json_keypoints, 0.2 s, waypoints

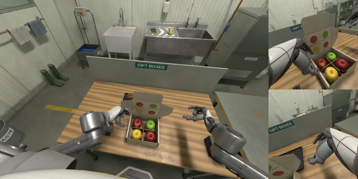R 525 -217 232, 36 67 -64, 88 -47 0, 39, tips 12 12 134, 16 88 135, 7 47 80, -11 43 71. L 405 135 199, 10 -43 -90, -97 15 -18, 40, tips 12 -11 134, 16 -88 135, 7 -47 80, -11 -43 71. Camera 130 18 779, 66 17 -73, 24 -97 0
{"right": {"points": [480.9, -297.7, 308.6, 498.7, -202.9, 231.4, 550.6, -230.9, 231.6], "thumb": [12.3, 12.4, 134.0], "index": [16.1, 88.0, 135.3], "middle": [6.9, 47.2, 80.0], "ring": [-10.9, 43.3, 71.4]}, "left": {"points": [392.5, 186.6, 306.5, 375.4, 139.6, 193.3, 434.0, 130.3, 204.4], "thumb": [12.0, -10.8, 134.2], "index": [16.3, -87.9, 135.3], "middle": [6.6, -46.9, 79.7], "ring": [-10.8, -43.4, 71.0]}}

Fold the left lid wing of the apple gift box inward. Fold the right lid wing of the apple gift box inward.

{"right": {"points": [487.9, -259.1, 296.4, 511.7, -167.6, 219.0, 551.7, -189.3, 219.1], "thumb": [13.8, 21.9, 134.0], "index": [16.1, 77.0, 135.3], "middle": [6.9, 47.2, 80.1], "ring": [-10.9, 43.3, 71.5]}, "left": {"points": [386.6, 234.0, 319.4, 382.1, 176.9, 211.2, 428.9, 176.7, 219.9], "thumb": [14.0, -19.8, 134.2], "index": [16.2, -76.9, 135.3], "middle": [6.6, -47.3, 79.3], "ring": [-10.8, -43.5, 70.5]}}
